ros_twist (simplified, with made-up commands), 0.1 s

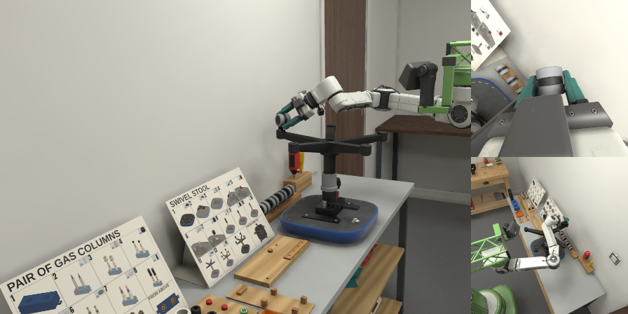R 972 221 423, 80 22 -56, 59 -41 69, 54. Base. Camera 181 1740 729, 55 -80 -25, -83 -55 -6

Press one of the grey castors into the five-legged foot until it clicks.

twist: {linear: {x: 0.007, y: 0.002, z: -0.022}, angular: {x: 0.00, y: 0.00, z: 0.00}}
gripper: {position: 0.044}
cmd_vel: {linear: {x: 0.000, y: 0.000}, angular: {z: 0.00}}
